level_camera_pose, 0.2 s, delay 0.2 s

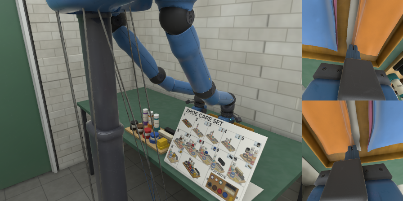R 413 640 1161, -1 100 0, 80 0 60, 2. L 292 640 1323, 0 100 0, -80 0 -60, 2. Base. Camera 680, -1 33 94, 100 3 0
R603660540499600500580500560002 L573660581500600500420500440002 B500500500

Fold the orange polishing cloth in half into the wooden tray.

R603660540499600500580500560015 L573660581500600500420500439016
